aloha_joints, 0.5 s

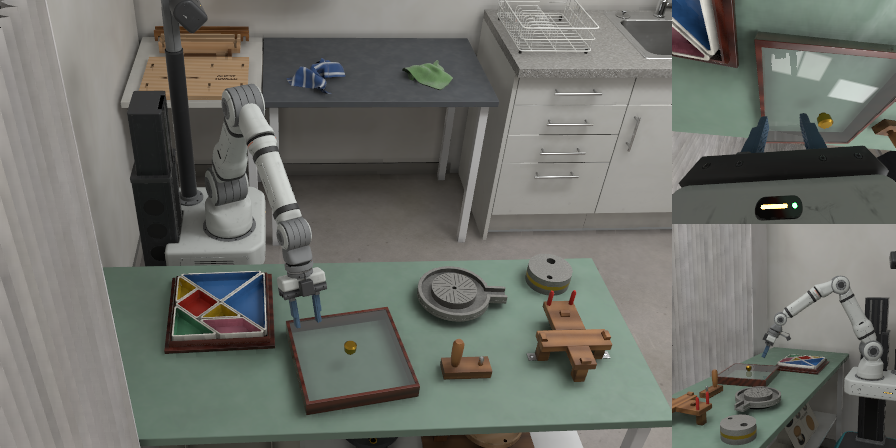R joints 68 22 104 -2 30 5, 281 -556 113, 14 -39 -91, 95 32 0, 44. Torso joints 344. Base. Camera 211 -1860 1419, 8 79 -61, 100 -7 3
[1.186, 0.382, 1.812, -0.037, 0.525, 0.084, 0.40, 0.344, 0.000, 0.000, 0.000]

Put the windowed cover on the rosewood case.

[1.067, 0.511, 1.620, -0.069, 0.581, 0.144, 0.40, 0.344, 0.000, 0.000, 0.000]
